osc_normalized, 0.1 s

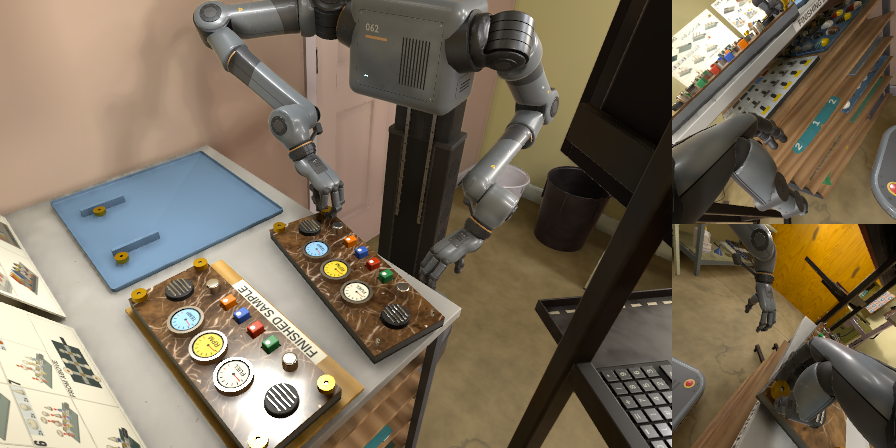R 364 -23 926, 0 0 -100, 12 99 0, 16, tips 11 29 123, 25 62 124, 6 61 124, -13 41 59. L 252 250 782, 0 0 -100, -87 50 0, 80, tips 17 2 123, 28 -94 124, 6 -95 125, -17 -96 121. Base. Camera 1061 502 1533, -65 -46 -60, -59 81 1

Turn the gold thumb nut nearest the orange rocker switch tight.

[0.003, 0.000, 0.001, 0.004, -0.001, -0.166, 0.97, 0.008, 0.007, -0.007, 0.000, 0.000, 0.000, 0.000, 0.000, 0.000, 0.000, 0.000, 0.000, 0.000, 0.000, 0.000, 0.000, 0.000, 0.000, -0.67, 0.000, 0.000, 0.000, 0.000, 0.000, 0.000, 0.000, 0.000, 0.000, 0.000, 0.000, 0.000, 0.000, 0.000, 0.000]
